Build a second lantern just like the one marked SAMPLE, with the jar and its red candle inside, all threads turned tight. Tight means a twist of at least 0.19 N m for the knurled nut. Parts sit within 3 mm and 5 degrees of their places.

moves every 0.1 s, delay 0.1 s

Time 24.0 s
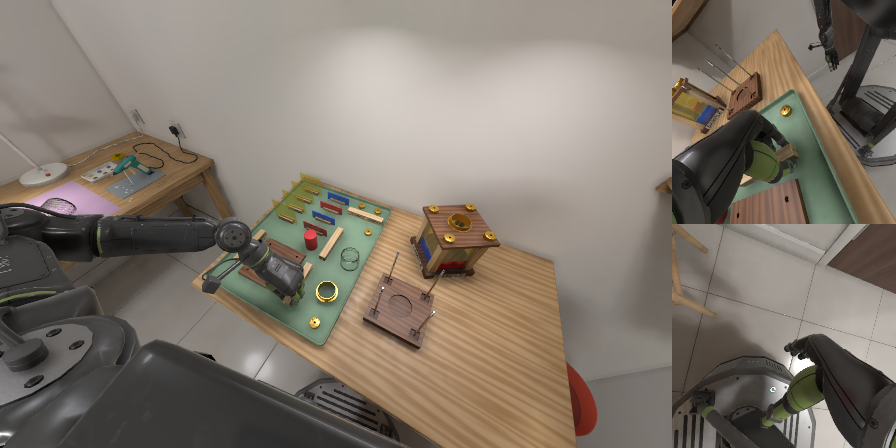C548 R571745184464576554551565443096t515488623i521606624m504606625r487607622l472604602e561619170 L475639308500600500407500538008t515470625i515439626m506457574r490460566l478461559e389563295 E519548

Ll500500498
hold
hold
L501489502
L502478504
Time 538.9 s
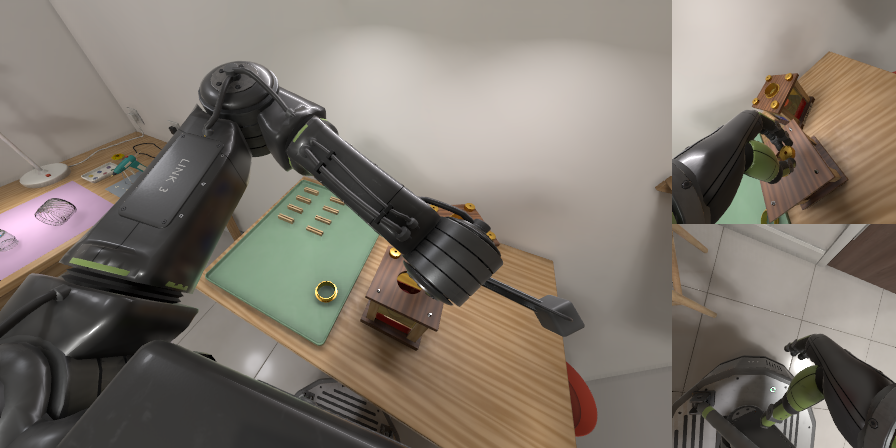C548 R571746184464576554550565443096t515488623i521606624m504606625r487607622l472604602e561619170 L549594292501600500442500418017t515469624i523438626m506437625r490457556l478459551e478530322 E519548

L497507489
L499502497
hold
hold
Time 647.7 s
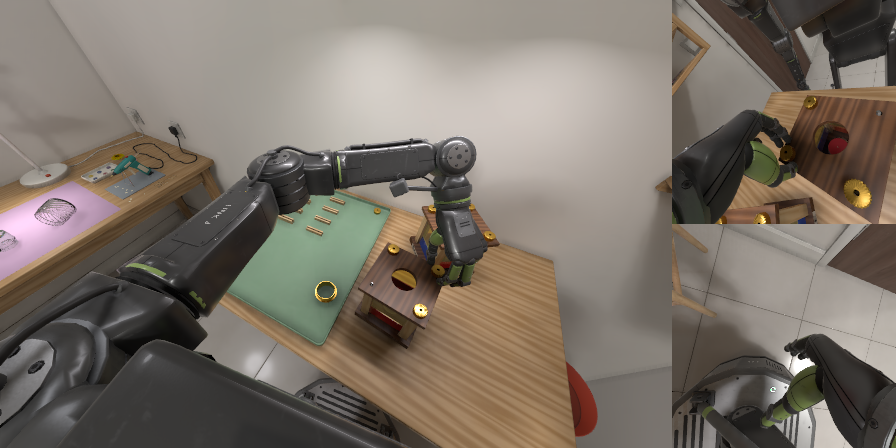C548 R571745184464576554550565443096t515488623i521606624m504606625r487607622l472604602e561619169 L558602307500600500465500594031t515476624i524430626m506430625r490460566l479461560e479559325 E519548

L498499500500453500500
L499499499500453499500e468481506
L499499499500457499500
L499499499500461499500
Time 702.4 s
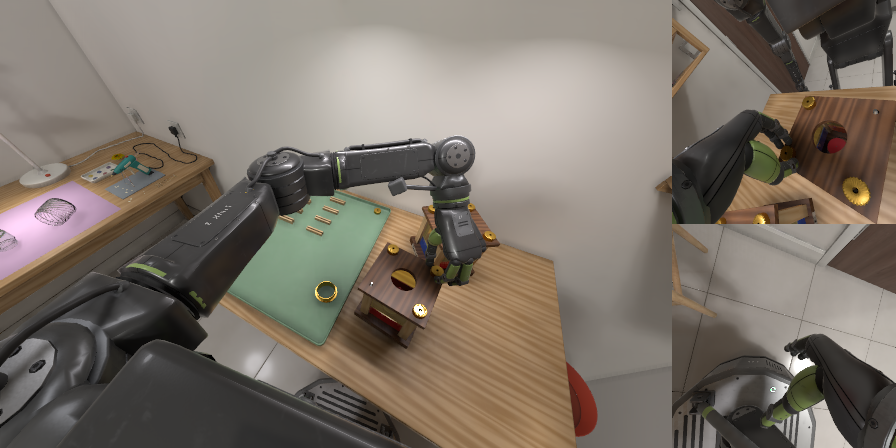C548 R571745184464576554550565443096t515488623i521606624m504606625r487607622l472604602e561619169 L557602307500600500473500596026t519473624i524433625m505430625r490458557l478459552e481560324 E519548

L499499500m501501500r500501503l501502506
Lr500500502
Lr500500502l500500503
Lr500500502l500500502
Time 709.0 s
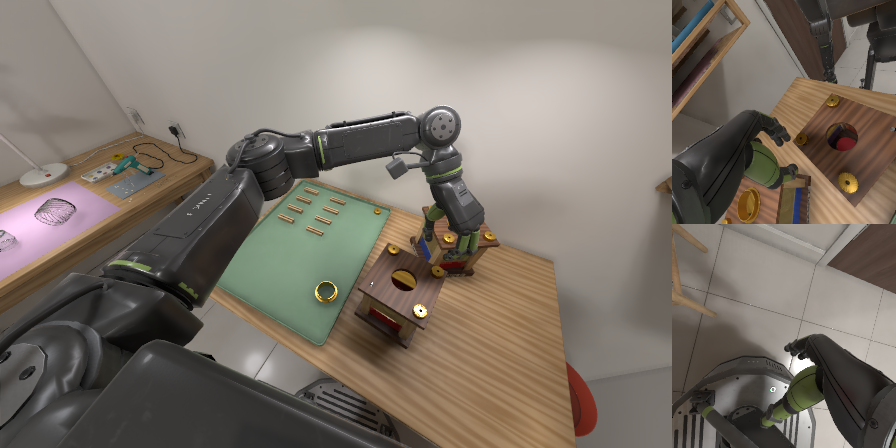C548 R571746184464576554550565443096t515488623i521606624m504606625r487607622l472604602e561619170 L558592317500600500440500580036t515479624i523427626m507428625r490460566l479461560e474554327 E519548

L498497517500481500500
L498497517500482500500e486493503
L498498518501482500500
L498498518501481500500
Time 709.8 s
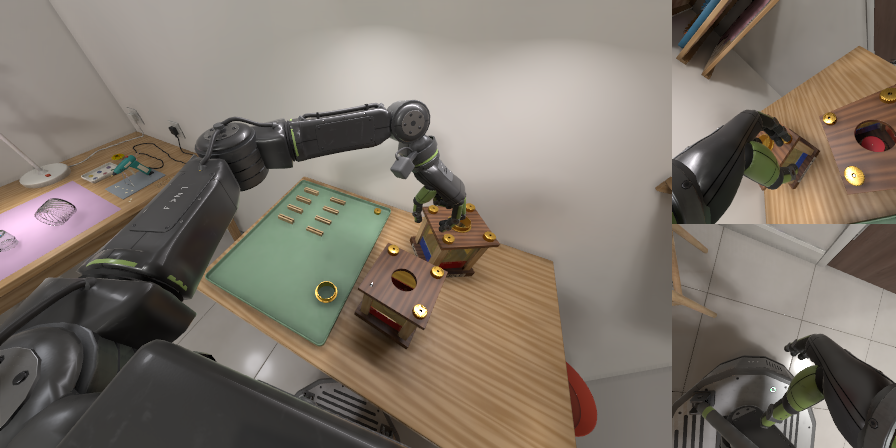C548 R571746184464576554550565443096t515488623i521606624m504606625r487607622l472604602e561619170 L557591332500600500406500534036t515479624i523427626m507428625r490460566l479461560e463551329 E519548

L497500518500481500500
L496500518501481500500
L496501517501482500500
L496502518500481500500
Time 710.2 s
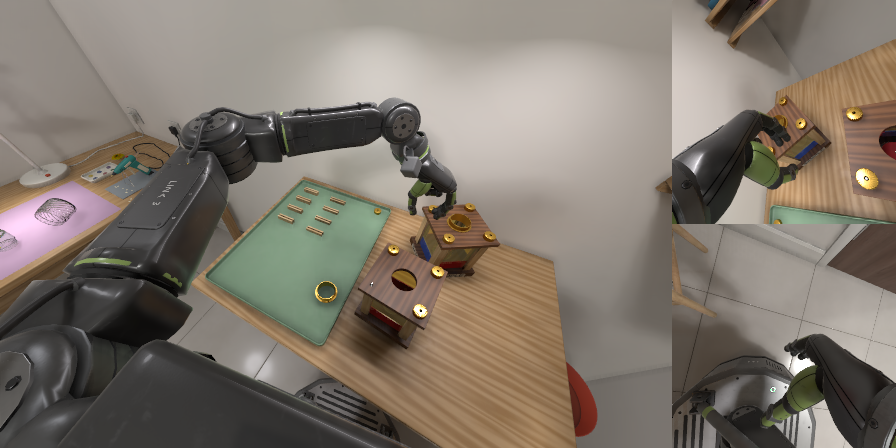C548 R571746184464576554550565443096t515488623i521606624m504606625r487607622l472604602e561619169 L556591340500600500400500506036t515479624i523427626m507428625r490460566l479461560e459547329 E519548

L496503518500481500500
L495504518500481500500
L495504517500482500500
L495505518501482500500e498492499
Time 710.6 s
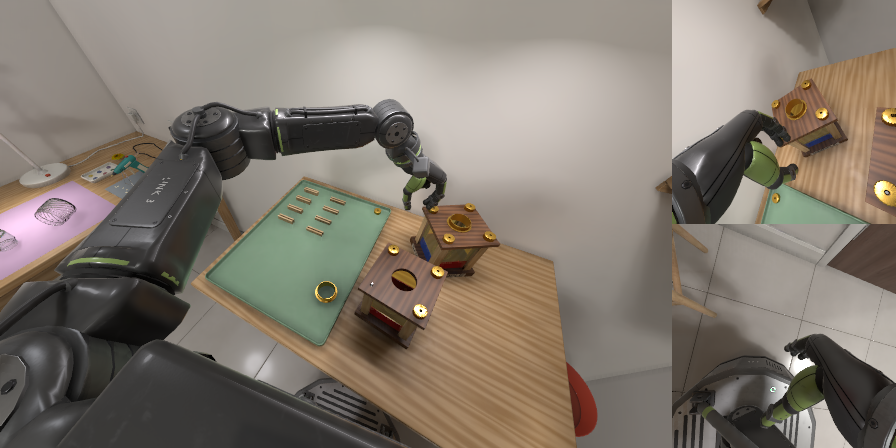C548 R571746184464576554550565443096t515488623i521606624m504606625r487607622l472604602e561619169 L555593348500600499403500477036t515479624i523427626m507428625r490460566l479461560e457545329 E519548

L494506518501481500500e499492499
L494507518500481500500e500495499
L494508518500481500500
L494510518500481500500
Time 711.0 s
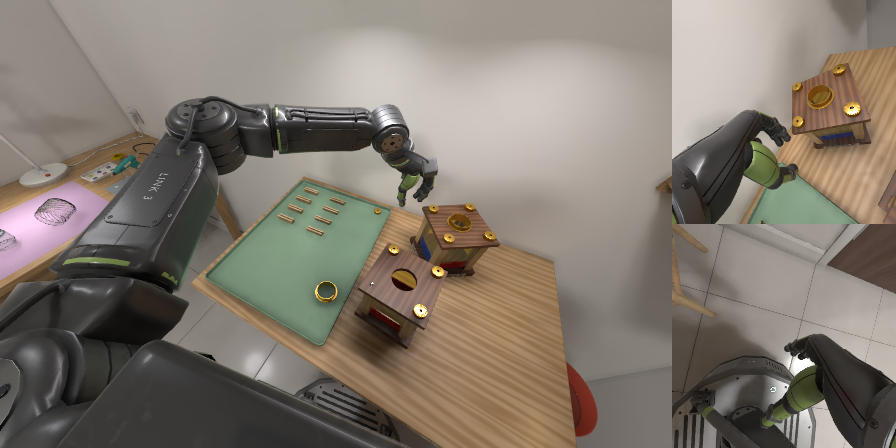C548 R571745184464576554550565443096t515488623i521606624m504606625r487607622l472604602e561619169 L553596356500600499413500451036t515479624i523427626m507428625r490460566l479461560e457542329 E519548

L493512518501481500500
L493514517501482500500
L493516517500481500500
L492518518500481500500
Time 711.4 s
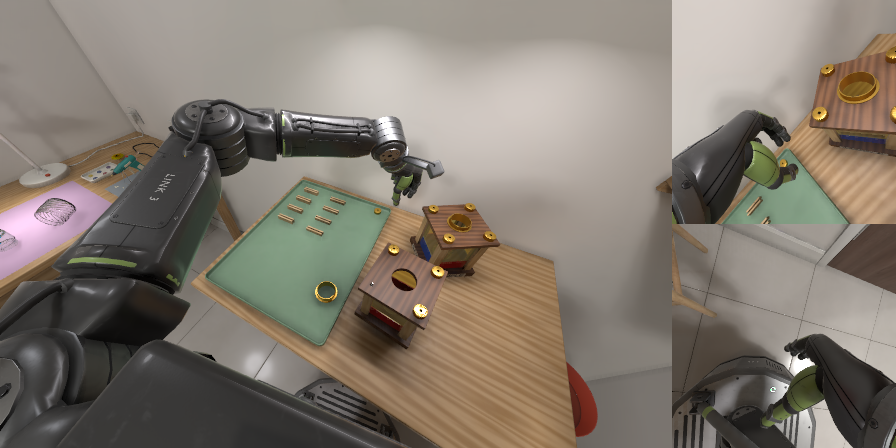C548 R571745184464576554550565443096t515488623i521606624m504606625r487607622l472604602e561619169 L550602364500600500430500428036t515479624i523427626m507428625r490460566l479461560e459543329 E519548

L492519518500481500500e509505500
L492520518500482500500
L492519518501482500500
L491520518501481501500
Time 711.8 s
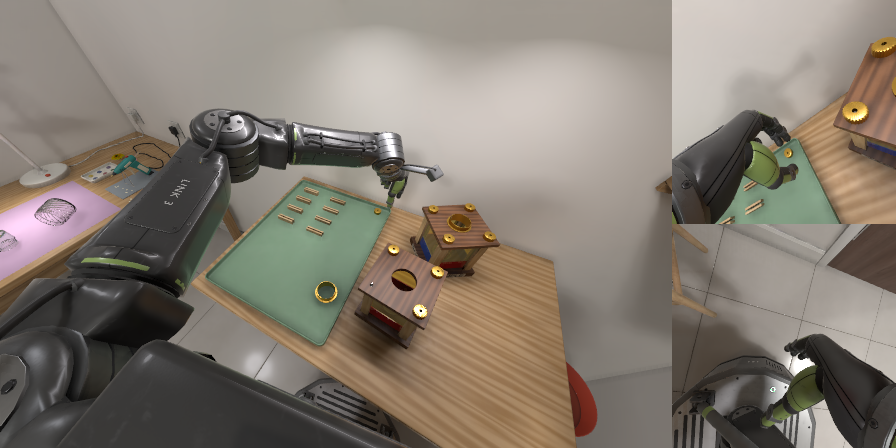C548 R571746184464576554550565443096t515488623i521606624m504606625r487607622l472604602e561619169 L547611372500600499453500411036t515479624i523427626m507428625r490460566l479461560e462546329 E519548

L490521517500481501500
L490522517500481500500
L490523518501481500500
L490522518501481500500
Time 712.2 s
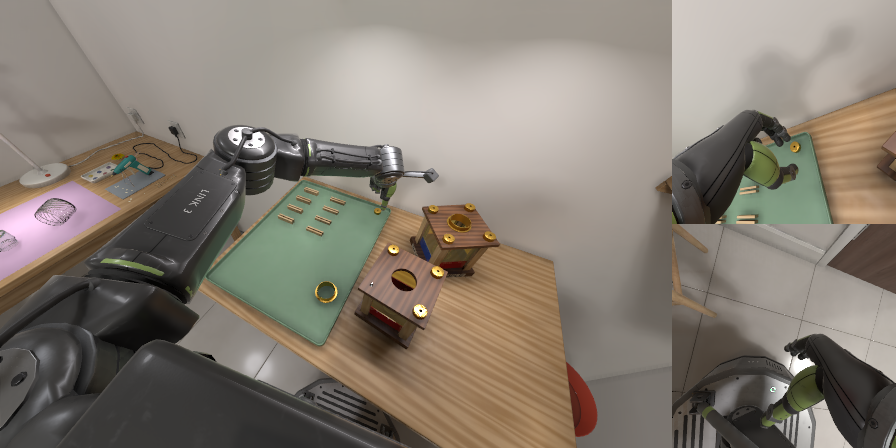C548 R571746184464576554550565443096t515488623i521606624m504606625r487607622l472604602e561619169 L543621380500600500481500402036t515479624i523427626m507428625r490460566l479461560e468552328 E519548

L490521517500482500500e517513495
L492517513500486500500
L494512509501490500500
L496506505501494500500
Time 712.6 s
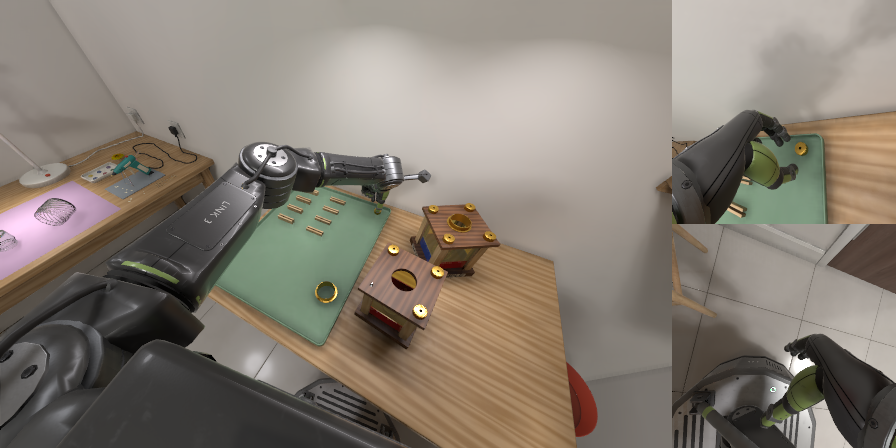C548 R571746184464576554550565443096t515488623i521606624m504606625r487607622l472604602e561619169 L539629387500600500505500400036t515479624i523427626m507428625r490460566l479461560e475558326 E519548

hold
L499499500500500500500
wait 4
L498503499
L498507499
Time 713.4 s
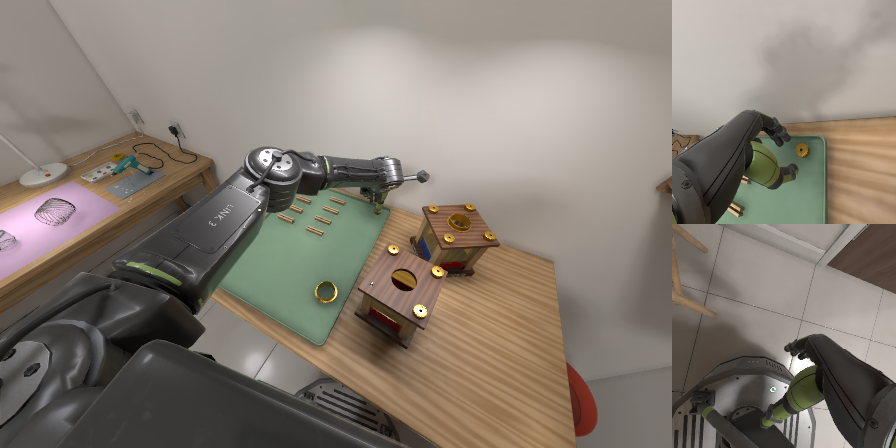C548 R571745184464576554550565443096t515488623i521606624m504606625r487607622l472604602e561619169 L539630388500600500508500400036t515479624i523427626m507428625r490460566l479461560e477560326 E519548

L498509500
L499508500
L499509500
L499509500
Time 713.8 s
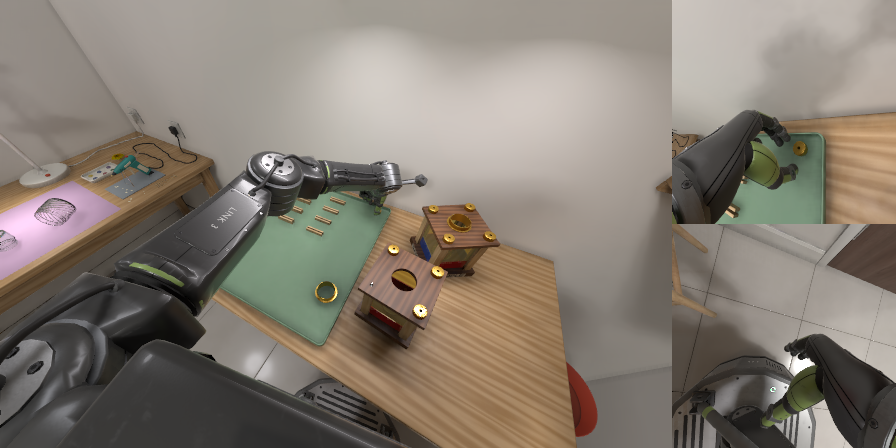C548 R571745184464576554550565443096t515488623i521606624m504606625r487607622l472604602e561619169 L538634388500600500508500400036t515479624i523427626m507428625r490460566l479461560e477562325 E519548

L499507500
L499505499
L499503497
L500502494
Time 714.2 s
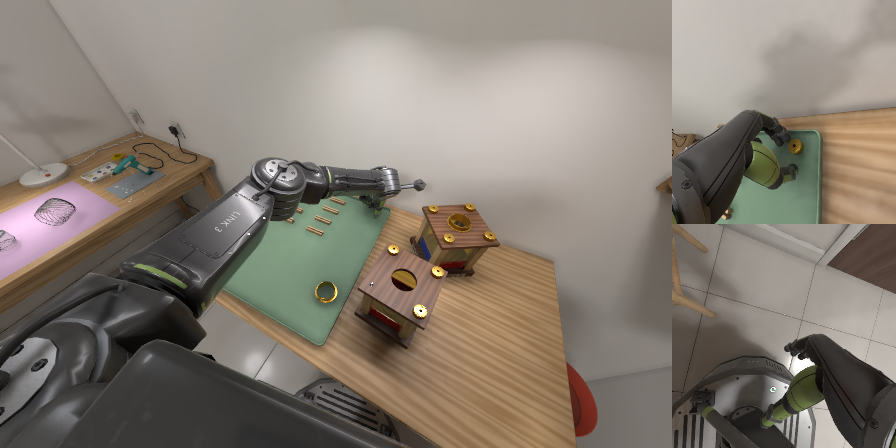C548 R571746184464576554550565443096t515488623i521606624m504606625r487607622l472604602e561619169 L538638388500600500508500400036t515479624i523427626m507428625r490460566l479461560e478564325 E519548

L500500492
L500499492
L500499492
L501499492
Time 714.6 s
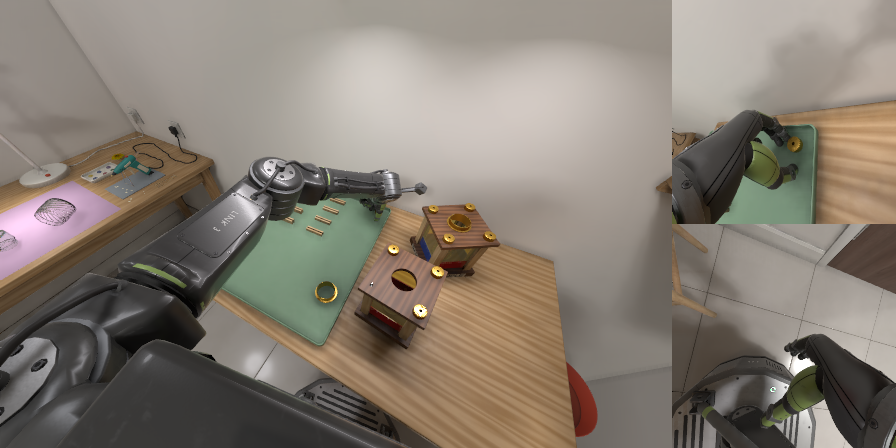C548 R571746184464576554550565443096t515488623i521606624m504606625r487607622l472604602e561619169 L539638385500600500508500400036t515479624i523427626m507428625r490460566l479461560e477564325 E519548

hold
L499499500
hold
hold
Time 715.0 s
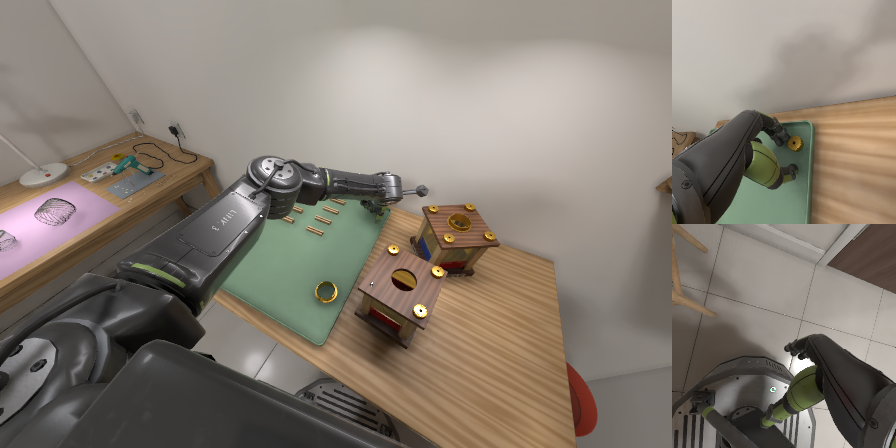C548 R571746184464576554550565443096t515488623i521606624m504606625r487607622l472604602e561619169 L539638383500600500508500400036t515479624i523427626m507428625r490460566l479461560e476564325 E519548

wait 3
L501499500
L502499501
L504499503
L505499504i500501499
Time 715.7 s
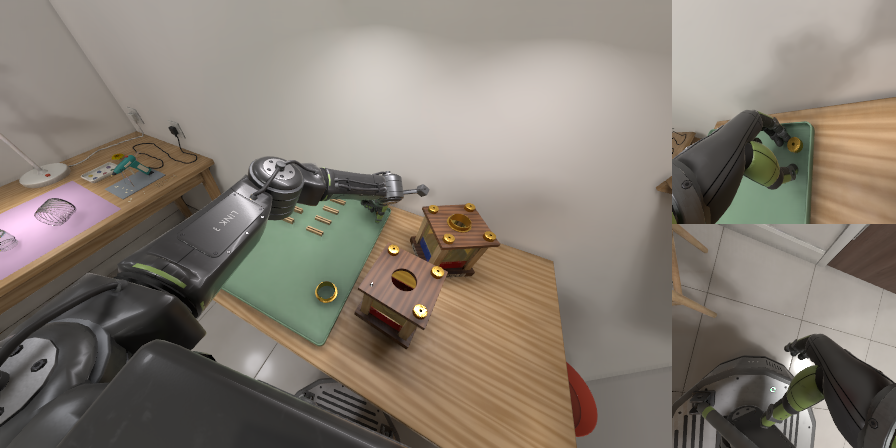C548 R571745184464576554550565443096t515488623i521606624m504606625r487607622l472604602e561619169 L540638383500600500508500400036t515479624i523427626m507428625r490460566l479461560e477564325 E519548

L506499503t500494499i500504499m499502499l500500499
L506499502t500499500i501500500m499500500l500501500
L505500501t501492499i500503500m500503500r500500499l500500499
L503502501t501486497i499507499m500506499r500500497l501500497
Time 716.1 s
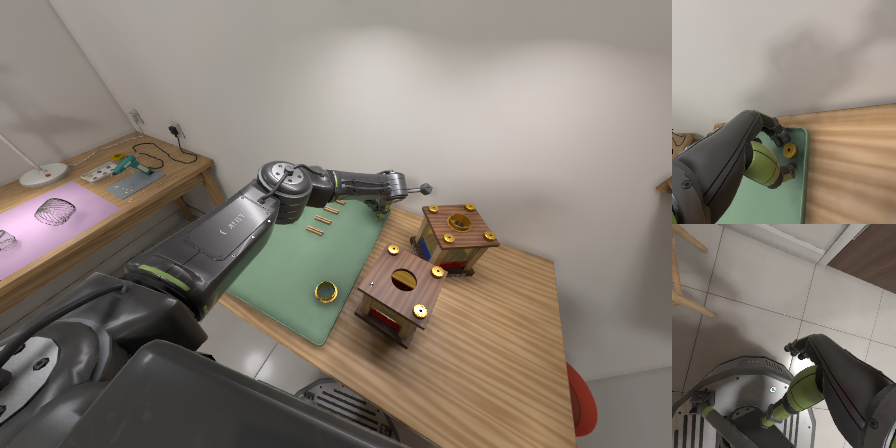C548 R571746184464576554550565443096t515488623i521606624m504606625r487607622l472604602e561619169 L543638385500600500508500400031t515476624i523430625m506429624r490460566l479461559e481565323 E519548

L501502500t502482496i499510498m500509498
L499501500t499507502i500497501m500498501r500500501l500500501
Lt499512502i501495501l500500502
Lt499513502i501494501m500495501
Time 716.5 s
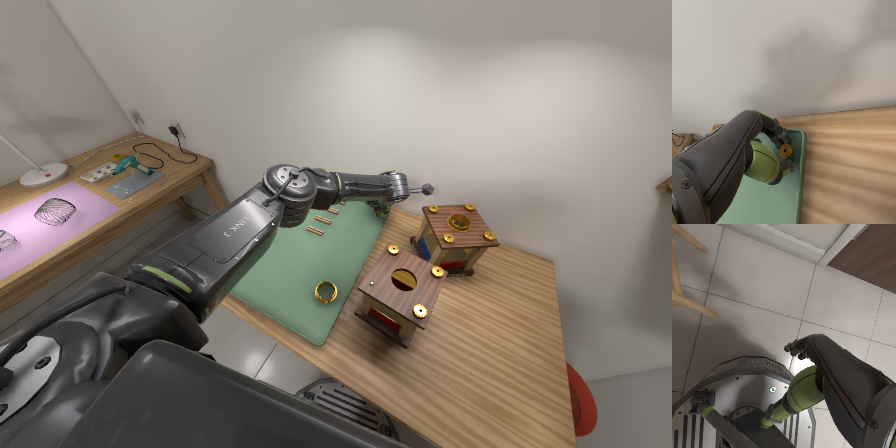C548 R571746184464576554550565443096t515488623i521606624m504606625r487607622l472604602e561619169 L544639385500600500508500400020t516468623i523434625m506433624r490460563l479461557e483566323 E519548

Lt499510501i501495501m500498501r500500501l500500501
L499502500t500507501
hold
Li500498500
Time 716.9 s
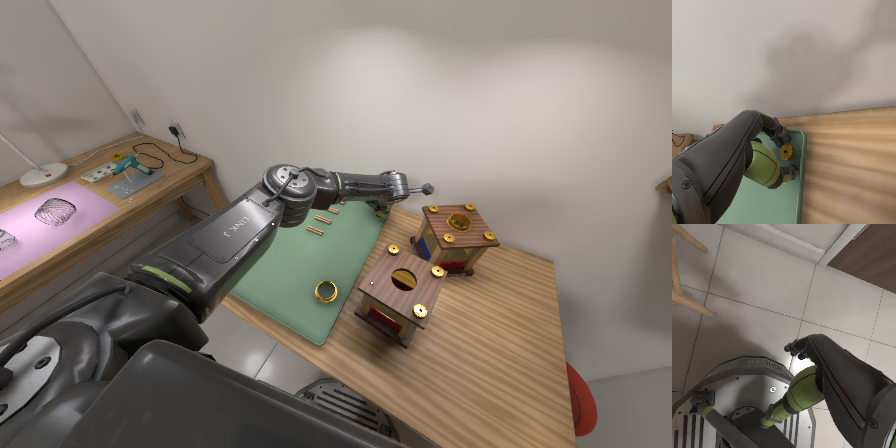C548 R571746184464576554550565443096t515488623i521606624m504606625r487607622l472604602e561619170 L544639385500600500508500400037t515480625i524428626m506429626r490460566l479461559e483566323 E519548

L498501499t500501500
L498499499t500494500i500505500m500506500
Lt500493500
L499499500t500493500i500506500
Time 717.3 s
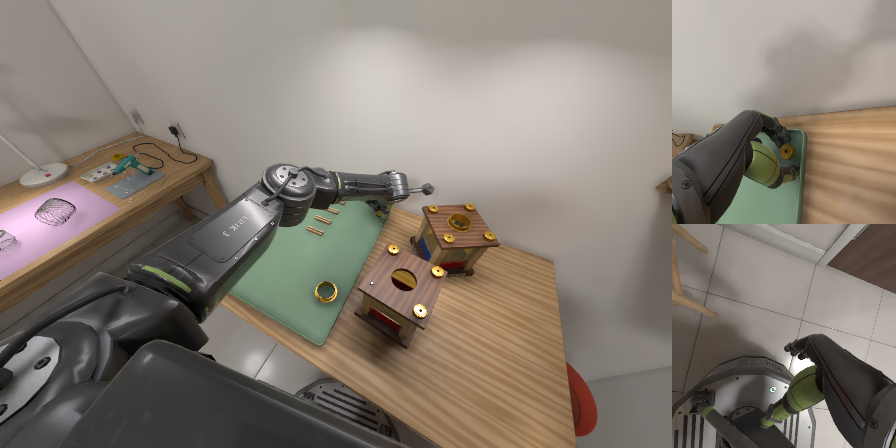C548 R571746184464576554550565443096t515488623i521606624m504606625r487607622l472604602e561619169 L544639385500600500508500400033t515479625i524430626m506432626r490460566l478461560e483566323 E519548

Lt500493499i500507499m500506499
Lt500493500i500507500m500506500
Lt500494500m500506500
Lt500499500i499500500m500501500
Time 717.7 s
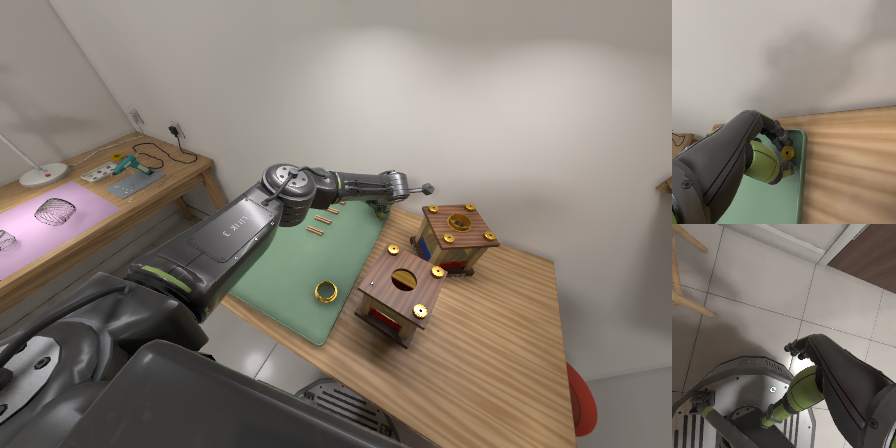C548 R571746184464576554550565443096t515488623i521606624m504606625r487607622l472604602e561619169 L544639385500600500508500400020t515472625i524437626m506438626r490460566l478461560e483566323 E519548

Lt501491497i499503498m500504497r500500499l500500499
Lt502483494i498507497m500507496r500500497l501500497
Lt502478492i498510496m499510495
Lr500500497
Li499511496m499511495r500500497l501500498
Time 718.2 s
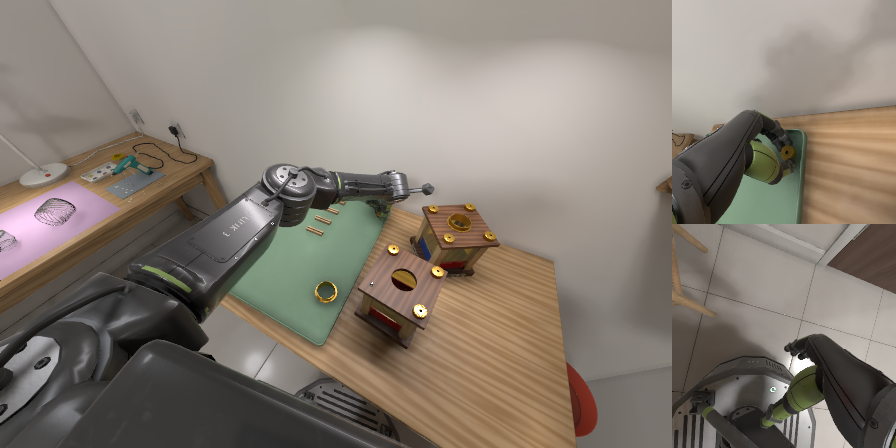C548 R571746184464576554550565443096t515488623i521606624m504606625r487607622l472604602e561619169 L544639385500600500508500400017t515470624i523437625m506438625r490460563l479461557e483566323 E519548

Ll501500498
Lr500500497l500500498
Li498511497r500500497l500500498
L499498500
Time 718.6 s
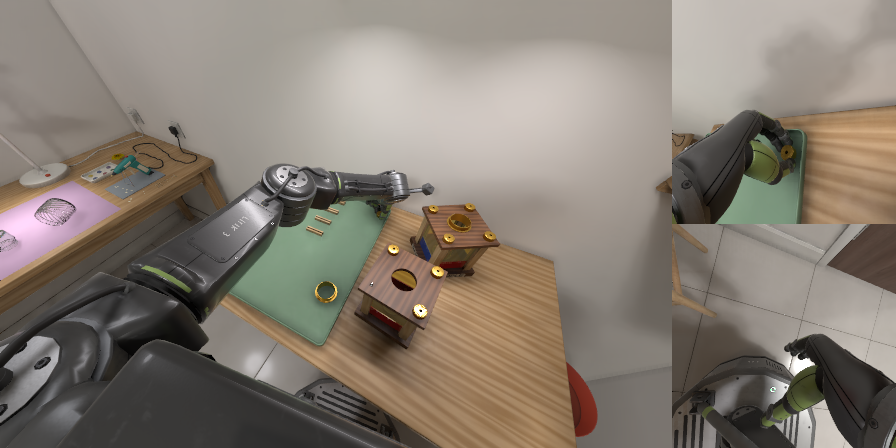C548 R571746184464576554550565443096t515488623i521606624m504606625r487607622l472604602e561619169 L544639385500600500508500400016t515469624i524438625m505438625r490460560l479461555e483566323 E519548

L499492500r500499498l500499498
L499484498500501500500e496487504
L499472487500506500500e482474509
L498462474500512500500r499499499l500499499e470467512
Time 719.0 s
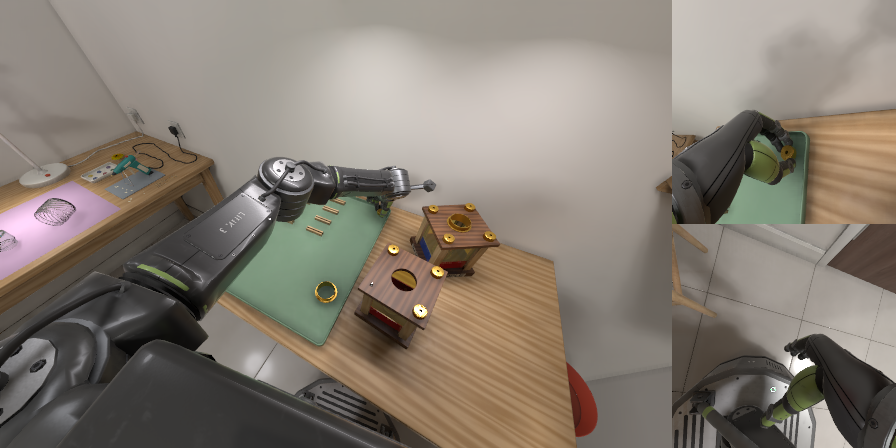C548 R571745184464576554550565443096t515488623i521606624m504606625r487607622l472604602e561619169 L544634384500600500506500400017t515470624i524438625m505438625r491459558l479460552e482563323 E519548

L497459465500516500500e465466511
L497463460499518500500e467469507
L497466458499519500500t501480494r500499499l500499499e469474504
L496467459499520500500e471474501
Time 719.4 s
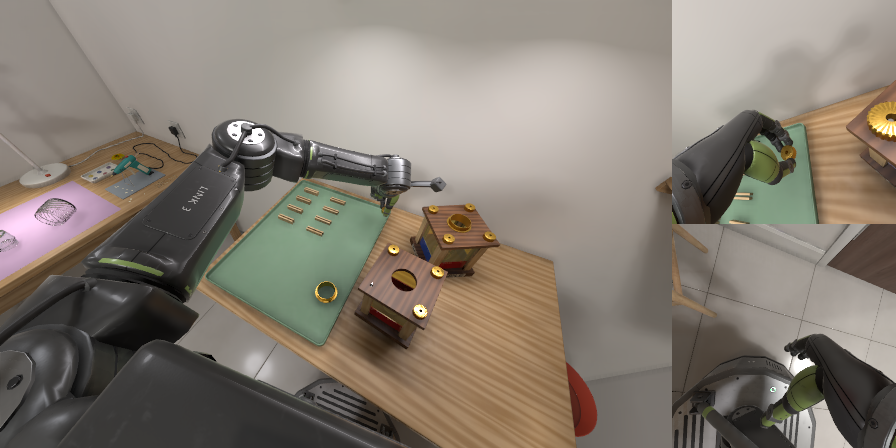C548 R571746184464576554550565443096t515488623i521606624m504606625r487607622l472604602e561619170 L543618369500600501482500402016t515470624i524438625m505439625r490459557l478459552e468549328 E519548

L495468460499519500500
L494469460499519500500
L493470461499520500500
L492471461499520500500
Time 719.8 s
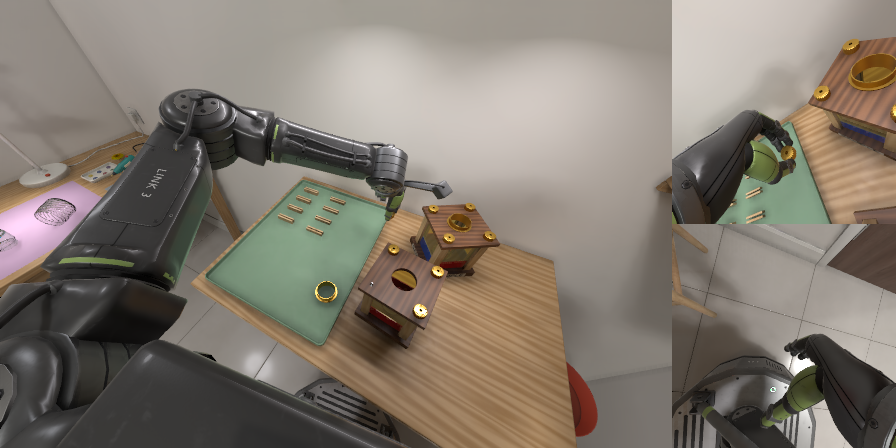C548 R571745184464576554550565443096t515488623i521606624m504606625r487607622l472604602e561619169 L541605351500600500455500411017t514470624i524438625m505439625r490458556l478458551e456539328 E519548

L491472462499519500500e477482495
L490474462499519500500e478483494
L489481463500520500500e479489494
L489488464499520500500e480494495
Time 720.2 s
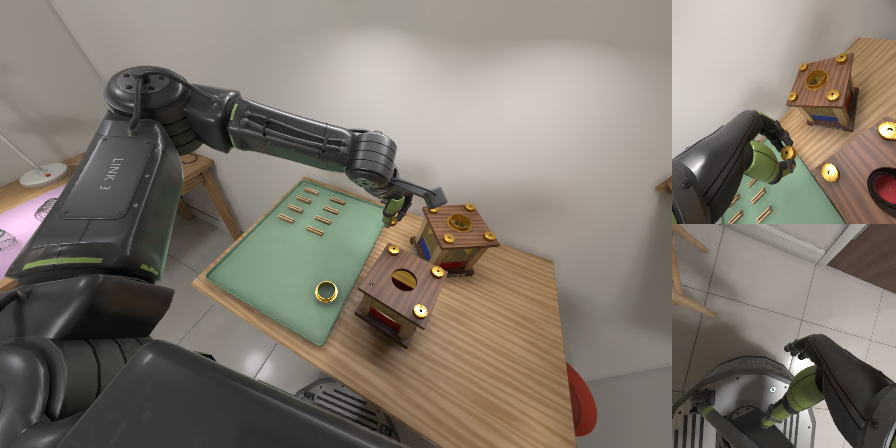C548 R571746184464576554550565443096t515488623i521606624m504606625r487607622l472604602e561619169 L537594334500600500431500428017t514470624i524438625m505439625r490458556l478458551e446532326 E519548

L487494464499519500500
L486499465499519500500
L485504466499519500500
L485506467500519500500
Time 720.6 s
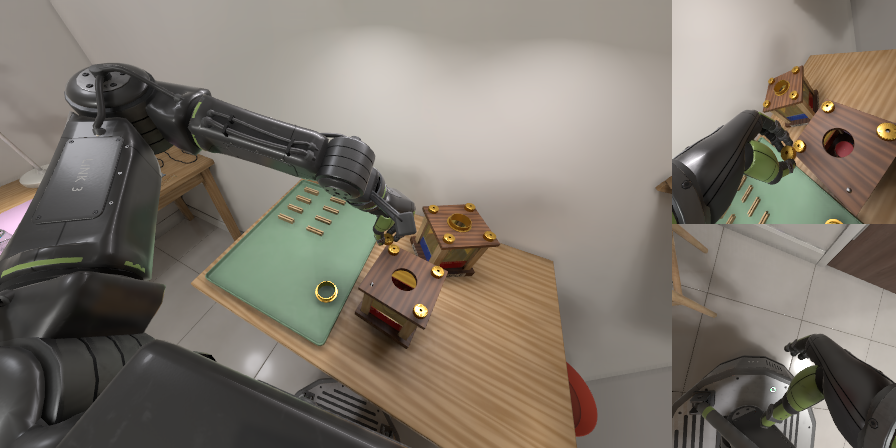C548 R571745184464576554550565443096t515488623i521606624m504606625r487607622l472604602e562619169 L531592319500600500413500451017t514470624i524438625m505439625r490458556l478458551e437531325 E519548

L484507467500519500500e483505497
L484508469499519500500e484504496
L487510475499515500500e487505498
L491510484499510500500
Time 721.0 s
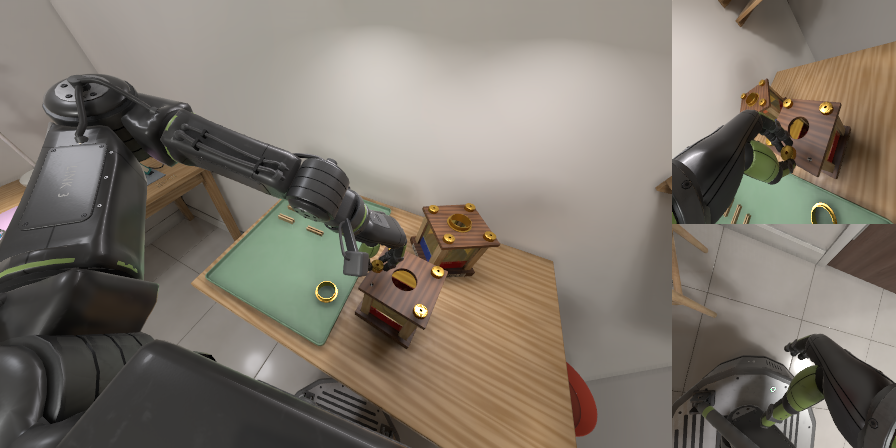C548 R571745184464576554550565443096t515488623i521606624m504606625r487607622l472604602e562619170 L525596305500600500403500477017t514470624i524438625m505439625r490458556l478458551e430533323 E519548

L495506492
hold
hold
hold
Lt502479493i498511496m501510496r500499499
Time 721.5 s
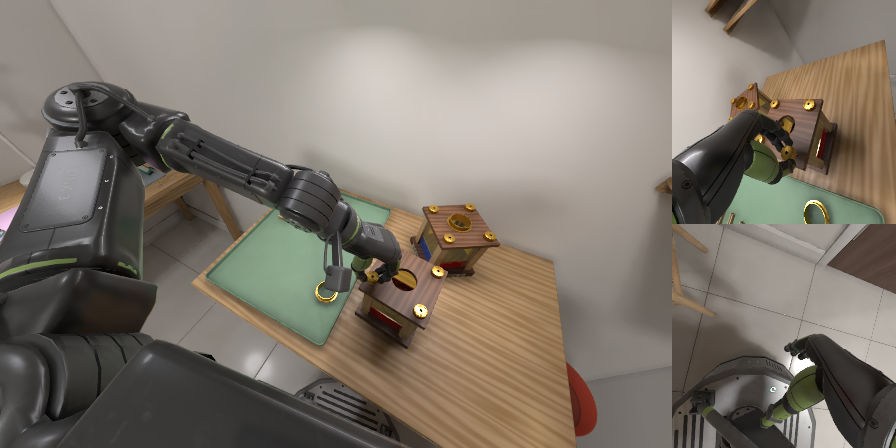C548 R571746184464576554550565443096t515488623i521606624m504606625r487607622l472604602e561619170 L523598302500600500401500483017t514470624i524438625m505439625r490458556l478458551e428535323 E519548

hold
hold
hold
hold
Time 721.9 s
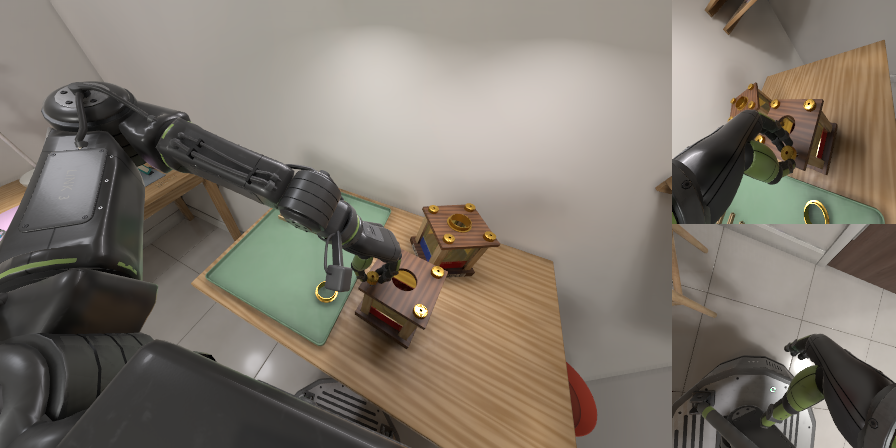C548 R571746184464576554550565443096t515488623i521606624m504606625r487607622l472604602e561619170 L523598302500600500401500483017t514470624i524438625m507438625r490457556l478458551e428535323 E519548

hold
hold
L501500501
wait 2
Lt504479493
hold
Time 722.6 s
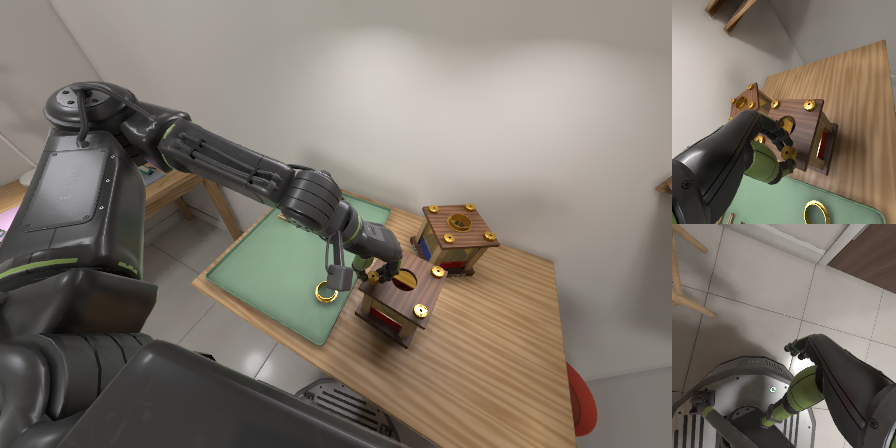C548 R571746184464576554550565443096t515488623i521606624m504606625r487607622l472604602e561619170 L523598302500600500401500483017t514470624i524439625m507438625r490457555l478458551e428535323 E519548

hold
L500501500
L501503499
L501504498
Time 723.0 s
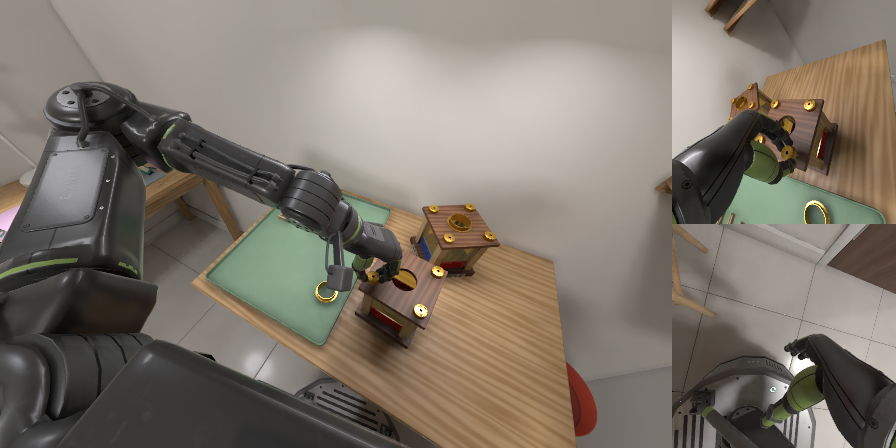C548 R571746184464576554550565443096t515488623i521606624m504606625r487607622l472604602e561619170 L523598302500600500402500483017t515470624i524438625m507438625r490457555l478458551e428535323 E519548

L500504498
L501503499
L501502501
L500501502
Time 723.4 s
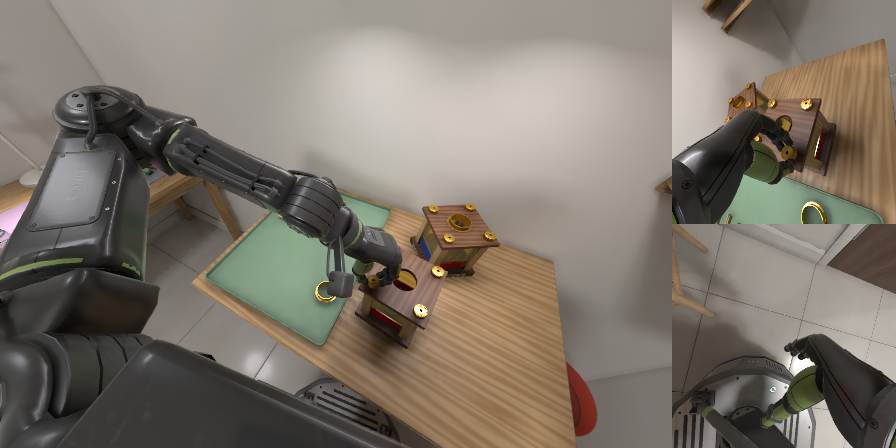C548 R571746184464576554550565443096t515488623i521606624m504606625r487607622l472604602e561619170 L523600301500600500401500483017t515470624i524438625m507438625r490457555l478458551e429537324 E519548

L498500501
hold
L499499499
L500500498
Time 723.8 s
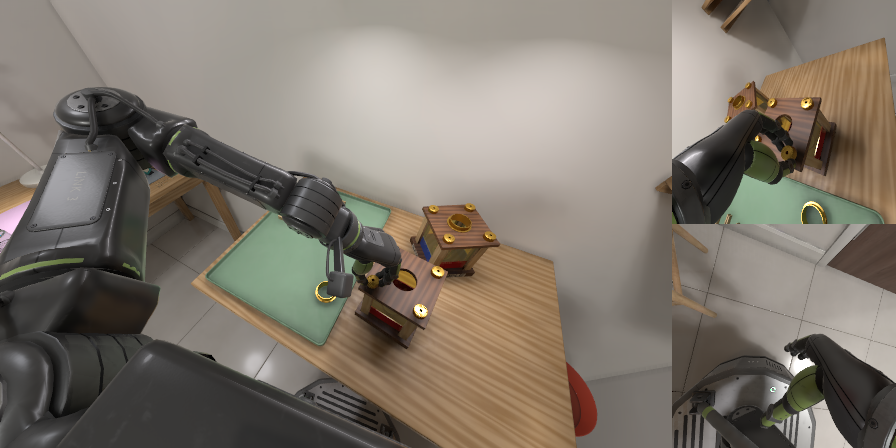C548 R571746184464576554550565443096t515488623i521606624m504606625r487607622l472604602e561619170 L523601301500600500401500483017t515470624i524438625m507438625r490457555l478458551e429537324 E519548

hold
L502500500
hold
L501500502
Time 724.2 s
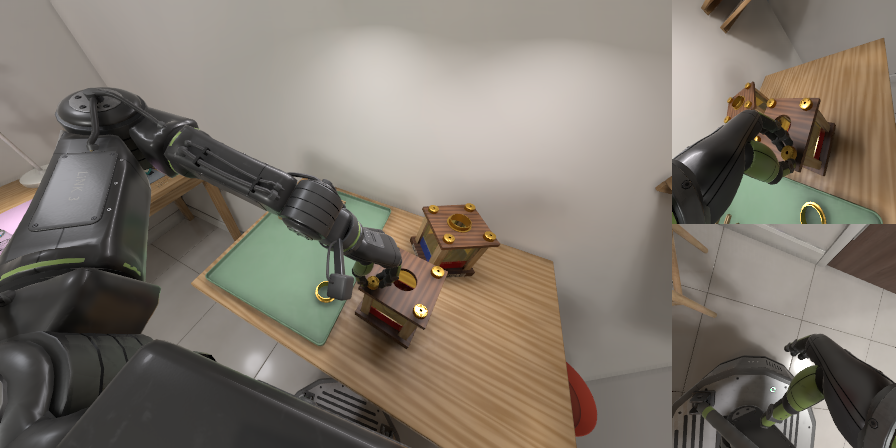C548 R571746184464576554550565443096t515488623i521606624m504606625r487607622l472604602e561619170 L523601301500600500401500483017t515470624i524438625m507438625r490457555l478458551e430537324 E519548

L499500502
L498500502
L498500501
L498500500
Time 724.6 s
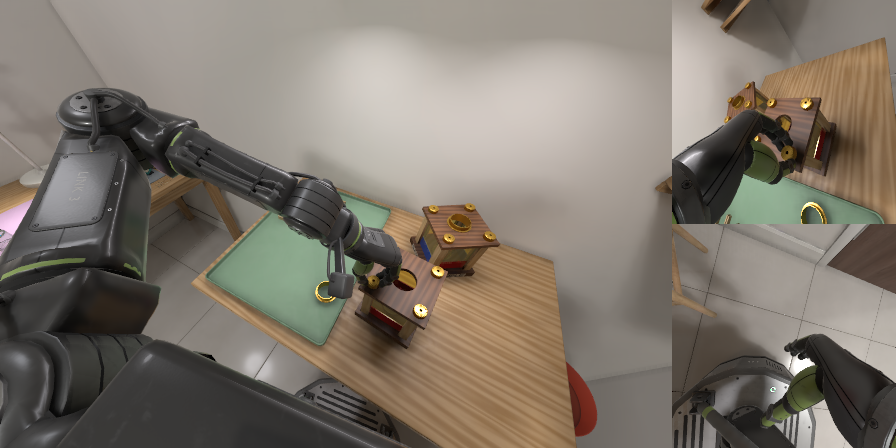C548 R571746184464576554550565443096t515488623i521606624m504606625r487607622l472604602e561619170 L523601301500600500401500483017t515470624i524438625m507438625r490457555l478458551e429537324 E519548

L499500499
L500500499
L501500499
L502500499
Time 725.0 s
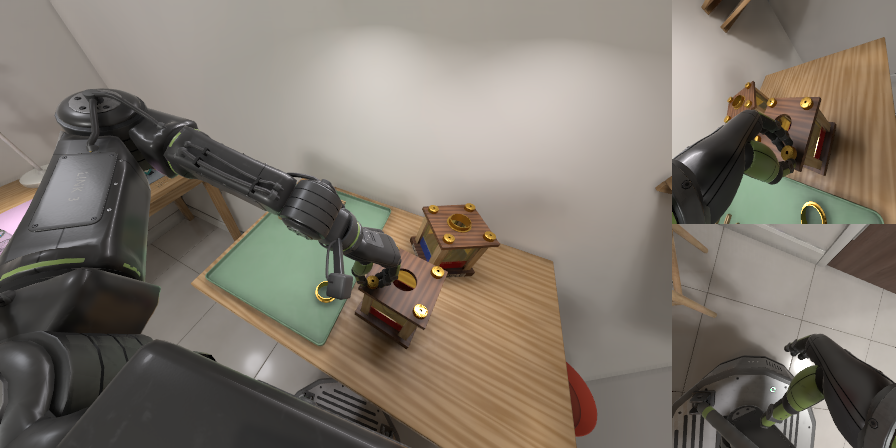C548 R571746184464576554550565443096t515488623i521606624m504606625r487607622l472604602e561619170 L523601301500600500402500483017t515470624i524438625m507438625r490457555l478458551e429537324 E519548

L502500500
L501500501
L500500502
L499501501
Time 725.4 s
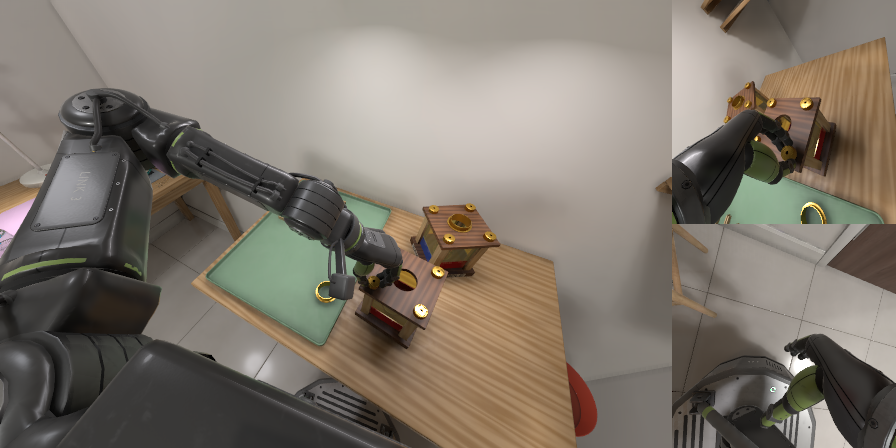C548 R571746184464576554550565443096t515488623i521606624m504606625r487607622l472604602e562619170 L524601301500600500401500483017t515470624i524438625m507438625r490457555l478458551e430537324 E519548

hold
L500500500
L500501500
hold
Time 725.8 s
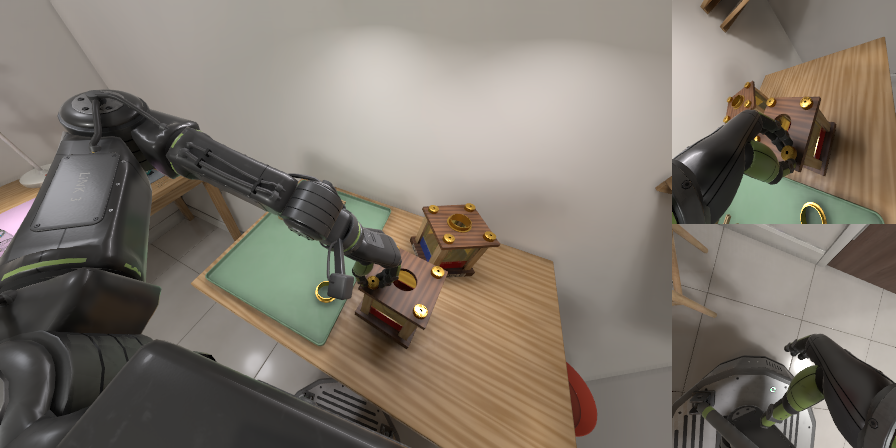C548 R571746184464576554550565443096t515488623i521606624m504606625r487607622l472604602e561619170 L523602301500600500401500483017t515470624i524438625m507438625r490457555l478458551e429538324 E519548

hold
hold
L500501500
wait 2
L500501500500509500500
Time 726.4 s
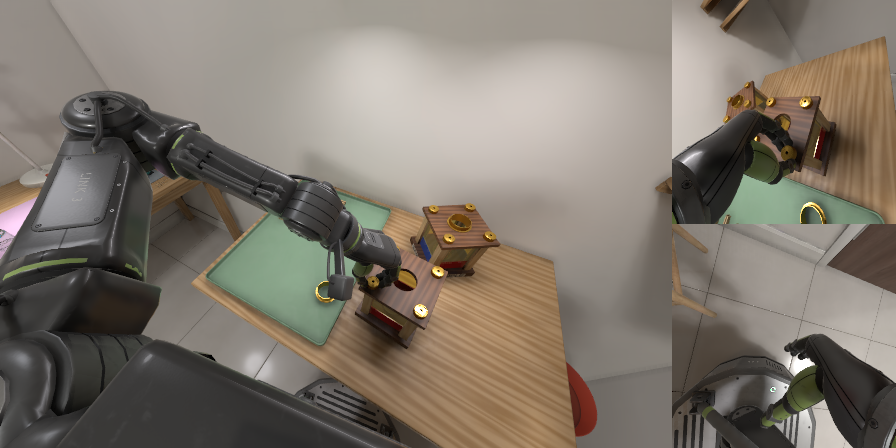C548 R571746184464576554550565443096t515488623i521606624m504606625r487607622l472604602e562619170 L523602301500600500401500483017t515470624i524438625m507438625r490457555l478458551e430538324 E519548

L500501500500518500500
L499501500500524500500
L500501500500529500500
L500501500500532500500
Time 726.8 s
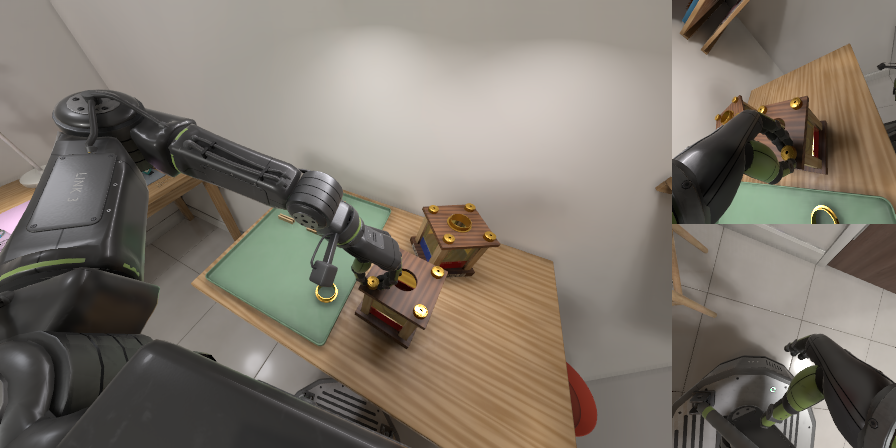C548 R571746184464576554550565443096t515488623i521606624m504606625r487607622l472604602e561619170 L523602301500600500401500511017t515470624i524438625m507438625r490457555l478458551e428538324 E519548

L500501500499532500500
L500501500499532500500
L499501500500533500500e515515506
L499501500500539500500
